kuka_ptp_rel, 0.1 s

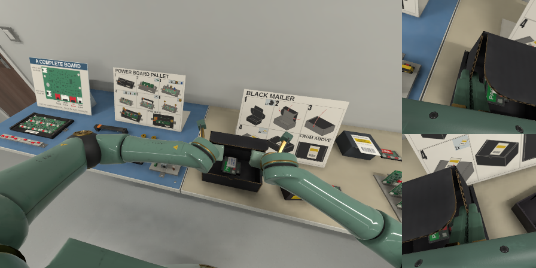R joints 43 31 -64 115 41 -106 104, 494 -128 160, 70 -4 -71, -8 -100 -2, 2. L joints 61 26 -86 111 48 -104 121, 494 75 159, 70 2 -72, 5 -100 3, 2. Torso joints 444. Base. Camera 114 18 633, 68 16 -72, 23 -97 0

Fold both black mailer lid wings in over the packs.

R: PTP_REL {A1 -1.99, A2 0.63, A3 -2.90, A4 0.07, A5 -8.88, A6 2.57, A7 2.39}
R: GRIP(0.0)
L: PTP_REL {A1 -2.11, A2 -0.36, A3 -2.63, A4 -0.03, A5 -7.51, A6 -1.03, A7 3.39}
L: GRIP(0.2)
